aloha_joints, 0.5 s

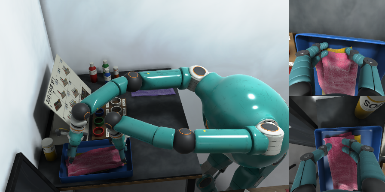R joints 127 45 -84 44 -88 76 -40, 769 -183 80, 33 1 -95, -34 -93 -13, 24, tips 0 -21 145, 12 20 146, -12 20 146. L joints 132 12 -86 42 -69 90 128, 550 -133 26, -15 -5 -99, 33 94 -9, 43, tips 0 30 146, 12 -30 146, -12 -30 147. Torso joints 305. Base. Camera 887 780 1110, -35 -71 -61, -89 46 -3
[2.303, 0.215, -1.495, 0.741, -1.201, 1.570, 2.238, 0.34, 0.000, 0.030, 0.146, 0.012, -0.030, 0.146, -0.012, -0.030, 0.147, 2.220, 0.780, -1.467, 0.774, -1.535, 1.327, -0.705, 0.19, 0.000, -0.021, 0.145, 0.012, 0.020, 0.146, -0.012, 0.020, 0.146, 0.305, 0.000, 0.000, 0.000]

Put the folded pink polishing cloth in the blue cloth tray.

[2.308, 0.180, -1.500, 0.699, -1.205, 1.577, 2.232, 0.61, 0.000, 0.050, 0.144, 0.012, -0.041, 0.146, -0.012, -0.047, 0.146, 2.220, 0.779, -1.467, 0.772, -1.535, 1.327, -0.706, 0.20, 0.000, -0.022, 0.145, 0.012, 0.020, 0.146, -0.012, 0.020, 0.147, 0.305, 0.000, 0.000, 0.000]
